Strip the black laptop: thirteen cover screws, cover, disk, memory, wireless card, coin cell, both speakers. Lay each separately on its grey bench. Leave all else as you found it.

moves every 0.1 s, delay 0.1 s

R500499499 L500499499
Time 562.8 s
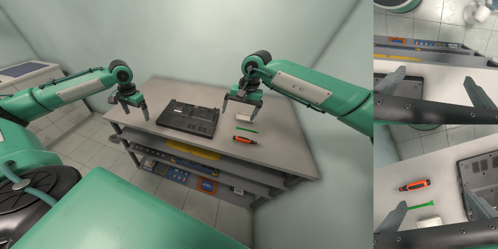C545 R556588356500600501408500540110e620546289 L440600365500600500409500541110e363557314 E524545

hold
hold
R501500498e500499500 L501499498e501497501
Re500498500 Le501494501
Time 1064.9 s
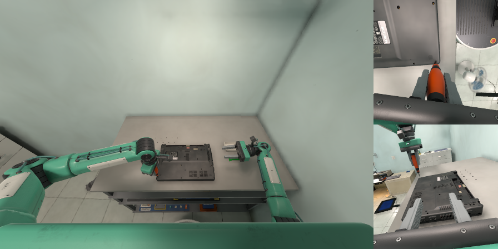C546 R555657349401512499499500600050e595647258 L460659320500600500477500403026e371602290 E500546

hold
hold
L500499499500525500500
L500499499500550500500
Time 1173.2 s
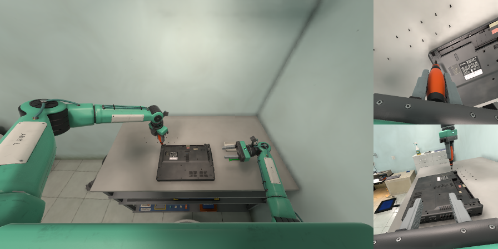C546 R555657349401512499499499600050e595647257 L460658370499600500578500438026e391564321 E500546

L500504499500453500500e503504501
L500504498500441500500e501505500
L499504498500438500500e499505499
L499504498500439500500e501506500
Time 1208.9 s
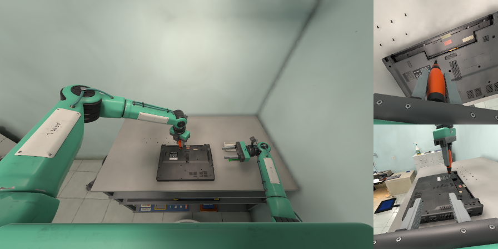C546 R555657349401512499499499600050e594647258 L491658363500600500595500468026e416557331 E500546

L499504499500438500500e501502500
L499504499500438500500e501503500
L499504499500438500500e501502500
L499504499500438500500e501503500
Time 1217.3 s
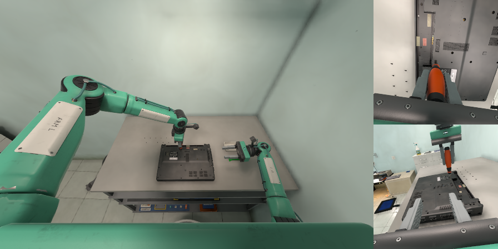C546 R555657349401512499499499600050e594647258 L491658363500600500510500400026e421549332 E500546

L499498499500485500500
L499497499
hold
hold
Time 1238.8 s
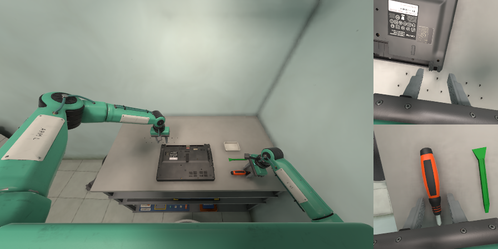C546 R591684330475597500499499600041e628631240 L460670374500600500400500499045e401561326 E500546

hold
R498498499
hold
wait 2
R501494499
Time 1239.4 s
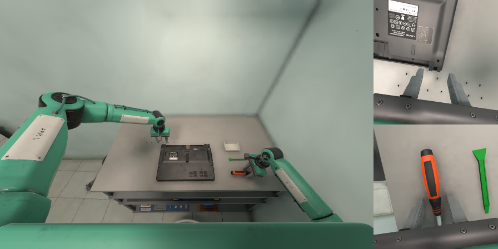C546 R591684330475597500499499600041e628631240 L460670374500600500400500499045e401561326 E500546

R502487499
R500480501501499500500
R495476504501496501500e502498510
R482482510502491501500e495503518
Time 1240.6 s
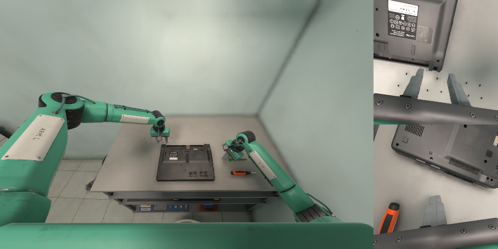C546 R552672351467594500443480580000e613635269 L460670374500600500400500499045e401560326 E500546

R453485525508478503500e473498538
R451485525508478503500e471495538
R450487523509479503500e470494535
R449492520509479504500e469495531
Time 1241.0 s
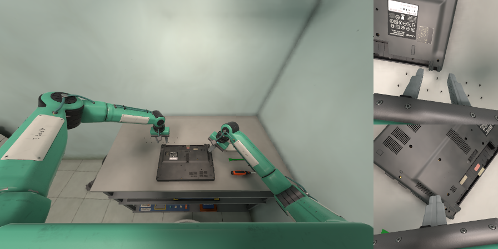C546 R531666362463593500422469554000e601633284 L460670374500600500400500499045e401560325 E500546

R448497516509479504500e468496527
R447501513510479503500e467496524
R447503511510479503500e466495522
R448503510509480503500e466494520
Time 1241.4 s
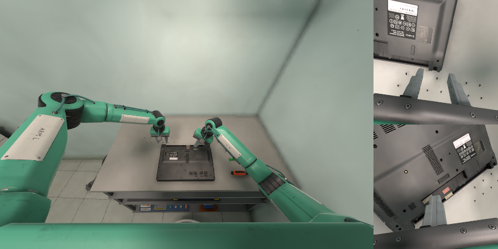C546 R508667368459591500411460522000e587631294 L460670374500600500400500499045e401560325 E500546

R453503508509482503500e468494518
R465502506507487503500
R479501504504492502500
R490500501
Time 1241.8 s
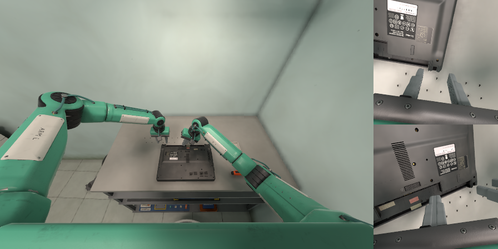C546 R493668371455590499410455500000e577629300 L460670374500600500400500499045e401560325 E500546

R498499500501499500500
hold
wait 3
R502499499
hold
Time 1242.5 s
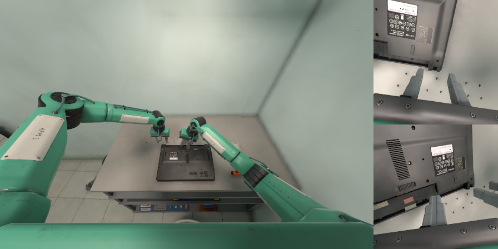C546 R492668371456590500410456498000e577629300 L460670374500600500400500499045e401560325 E500546

hold
hold
R500503498 L500503501
R500509498 L500509503
R501517499 L501515504
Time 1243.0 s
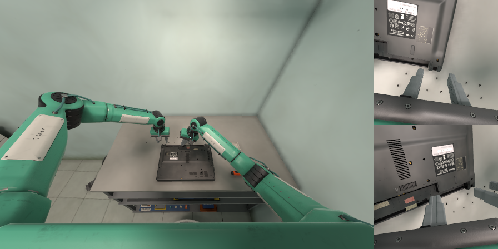C546 R492669371455590500410456498000e577630300 L460671375500600500400500499045e402562326 E500546

R501521499 L501519505
R500520499 L501518503
R500515499e493504497 L500514501
R500510498 L500509499
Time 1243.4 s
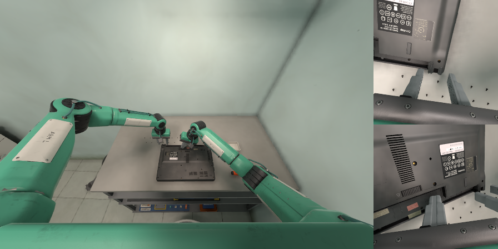C546 R492678371456590500410456498000e575631298 L460679377500600499400500499045e405568326 E500546

R500507498 L500506498
R500507498
R500508498 L501501500
hold
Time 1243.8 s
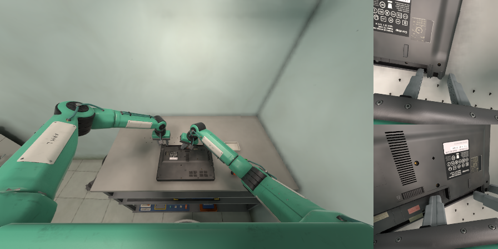C546 R492679372455589500411455498000e575631298 L460681377500600500400500499045e405570327 E500546

L500500500500500500460
L500499500500500500460
L500499499500500500467
hold
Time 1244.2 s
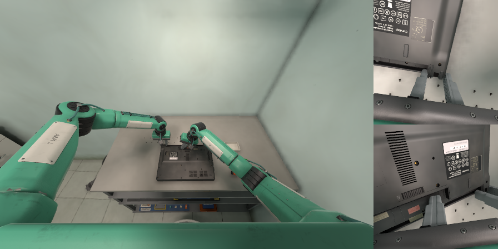C546 R492679372455589500411455498000e575631298 L460681377500600500400500499030e405570327 E500546

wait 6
R500509498 L500498499
R500510498 L500497499
R500511498 L500496499
R500513498 L500494499
L500492499500501499500e500495501
R500514498 L500491500
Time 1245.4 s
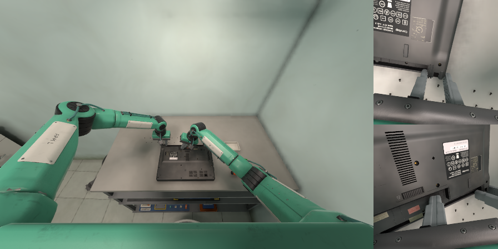C546 R492679372455589500411455498000e575631299 L460680377500600500400500500030e405568327 E500546

L500494500
L501496500499501499500
R500514498 L501496500
L500497500498500498500
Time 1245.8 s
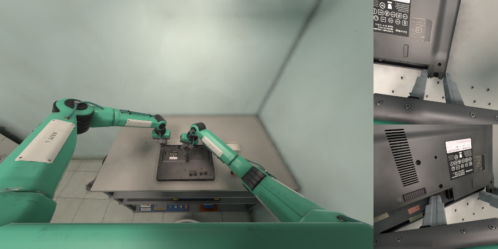C546 R492679372455589500411455498000e574631299 L460678377499600501400499501030e405567327 E500546

hold
hold
hold
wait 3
L501499501
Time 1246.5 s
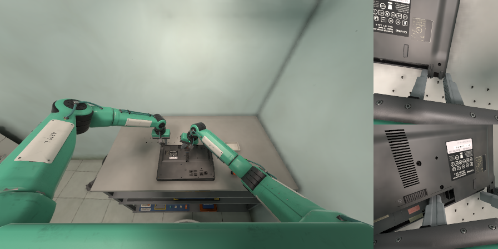C546 R492679372455589500411455498000e574631299 L460678378500600500400500501030e404567327 E500546

hold
L500500500
hold
L500500500500500499506
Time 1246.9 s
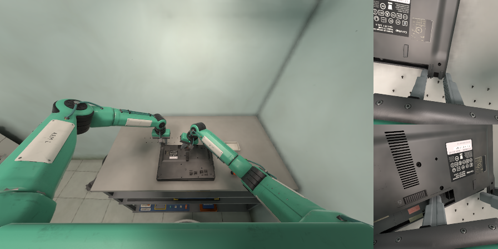C546 R492679372455589500411455498000e574631299 L460678378500600499400500501030e405568327 E500546

hold
R500513498 L501502500
R500512498 L501504500
L501505500500500499506
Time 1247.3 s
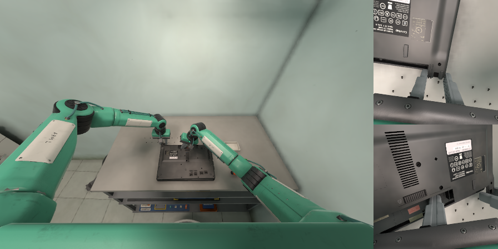C546 R492679372455589500411455498000e574631299 L460679378500600499400500501030e405568327 E500546

R500511498 L500505499
L500503499
R500510498 L500501500
L500501500500500500510
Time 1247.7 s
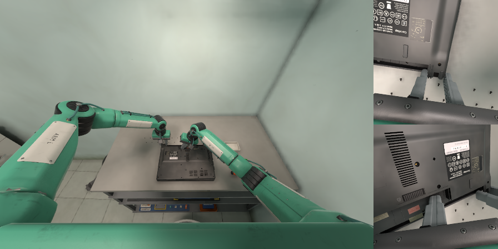C546 R492679372455589500411455498000e575631299 L460680377500600499400500501030e405569327 E500546

L500500500500500500508
hold
L500500499
L501500498
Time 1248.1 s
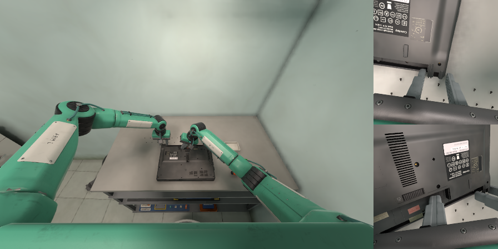C546 R492679372455589500411455498000e575631299 L460681377500600499400500501038e405569327 E500546

L501500496
L501500494501499500500
L500501494
L500501496500499500500
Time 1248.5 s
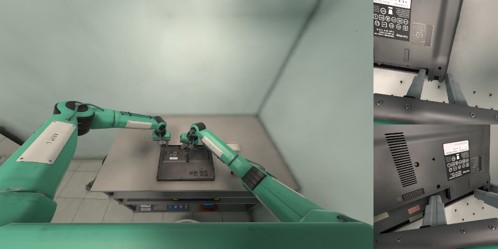C546 R492679372455589500411455498000e575631299 L460681375500600500400500500038e404569327 E500546

hold
L500500499
L500499500500500500497
hold
L500500500
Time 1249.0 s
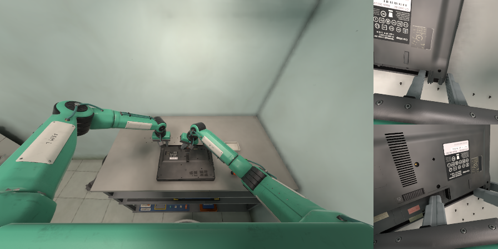C546 R492679372455589500411455498000e575631299 L460681375500600500400500499035e404569327 E500546

L500500499500500500497
hold
L500500500500500500497
hold
